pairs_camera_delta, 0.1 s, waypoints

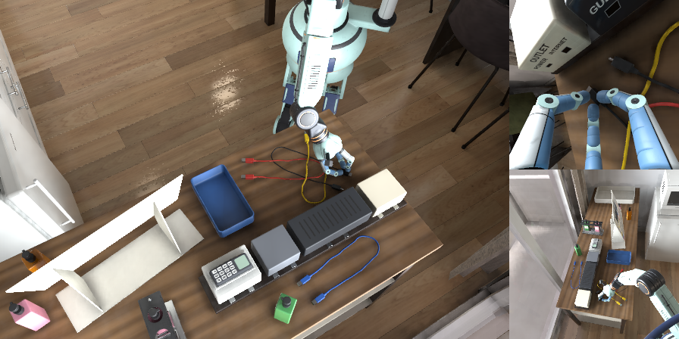R 289 -3 1359, 57 64 51, -68 2 73, 13, tips 0 -15 143, 12 6 143, -13 6 143. Base. Camera 1190, 0 -51 -86

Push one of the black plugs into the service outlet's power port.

position x=+0 y=+1 z=+1 rotation rx=+0.0 ry=-0.1 rz=-0.1 grip=+14 thumb thumb_x=+0 thumb_y=-7 thumb_z=+3 index index_x=+8 index_y=+6 index_z=+4 middle middle_x=-7 middle_y=+5 middle_z=+4 | base forward=+0 left=+0 turn_left=+0.0
